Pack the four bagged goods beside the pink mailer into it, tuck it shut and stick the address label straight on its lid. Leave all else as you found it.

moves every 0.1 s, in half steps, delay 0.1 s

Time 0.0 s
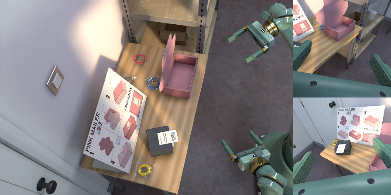C563 R560751420414525456456506590110e622787496 L552780342463534586593517533110e583818250

hold
R503494500 L503494500e503492494
R504484499e511482500 L503484500e509474486
R507470499e517466501 L504470499e516454482
R507456499500500503500e520456501 L504456499500500503500e521442481
R506448500e514450498 L504448499e518434484
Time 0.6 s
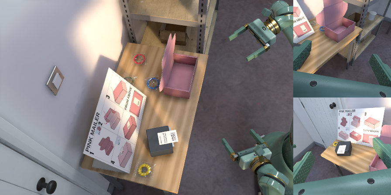C563 R560748420414525456456506590110e623783496 L552777342463534586593517533110e585813248

R501446501e506450495 L503446500e515436489
R500450500e506452495 L503450500e514440492
R500454500e509456495 L501454499e516446494
R503458500e510458496 L501456499e514450495
R503460500e510460496 L500460500e516452496
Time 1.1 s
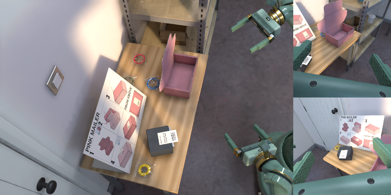C563 R561733420414524456456505590110e626770495 L553762342462533586593518533110e589796245

R500462500e510460496 L500460500e516452496
R500460500e510458496 L500460500e516452496
R500456500e507456496 L500458500e513450496
R500458500e504458496 L500458500e513450496
R500460500e507460496 L500460500e513452496
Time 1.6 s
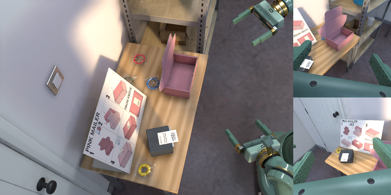C563 R561722420414524456456505589110e628759494 L552752342462533586593518533110e592783244

R499462501e507460496 L500460500e513452496
R499462501501500499500e507460496 L500462500e513454496
R500468500e509462498 L499466499501500499500e516454496
R499478499e513470499 L499478499500500497500e517460495
R497490500e508484500 Le512476495
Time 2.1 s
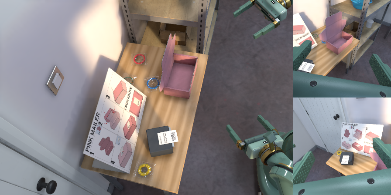C563 R560713420414525456456505589110e630749493 L552742342463533587593517533110e596770244

L500498500
R499500501499500499500 L499500501
hold
hold
R503522497508494500460 L504514480491502490500
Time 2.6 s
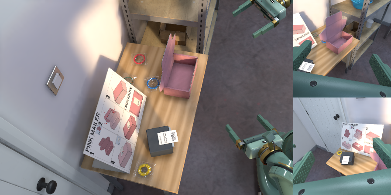C563 R560713420414525456456506589110e631747493 L551742342463534587593517533110e597768243

R499554496516486499460 L506534459480506478500
R499588496517476498460 L517554438474512475500
R502610496516470499462 L529568425473516479500
R506614500511474503500e608472520 L537570419479516486500
R507608505504478507500 L540566422489512491500
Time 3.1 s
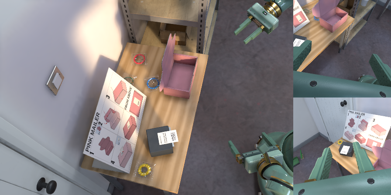C563 R559733419423532444440495580040e642751495 L556754328478554581597506523110e604763236

R507598507497486511500e588392504 L538558427502508496500e606456441
R504590513492496512500 L537550434510502499500e619408440
R505582517491500514500 L532542440515498502500e612358454
R509576513491500514500e501470499 L523534446518488505500e594344478
R511570512491504514500e493488498 L512530445519478509500e577382497
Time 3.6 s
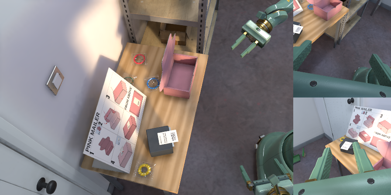C563 R561757422425521437435493575040e661733497 L565768310481550585598504520110e631743222

R511570509492508515500 L507528439521470511500e571440503
R521576502489510518500 L502532428521462511500
R536586494486512521500 L496540416519450509500
R546592491482520522500 L494550405514440506500
R553592489476532522500 L497558399507438502500
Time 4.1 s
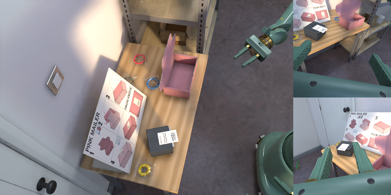C563 R566778423418501443443491582040e659740497 L565778291447532579584507554110e651727222

R552594504478548512500 L501564398502440493500
R546602529485564498500 L507570398498442486500
R536608551495568480500 L515572402495446480500
R530612565504564463500 L522574403494450476500
R531616566508552449500 L529574405493454471500
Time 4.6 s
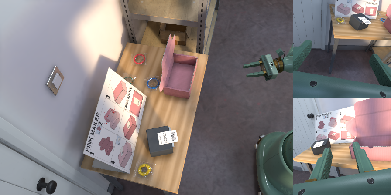C563 R578805430400499490490502600040e664770492 L568795264418539542546501589110e671737224

R537620561510542440500 L536572407494456467500
R545618549508528432500 L545570407494456464500
R557618535503516427500 L552570409496458463500
R566608513495502423500 L557566409497458462500
R570594490488490424500 L560562409497458459500e493476498
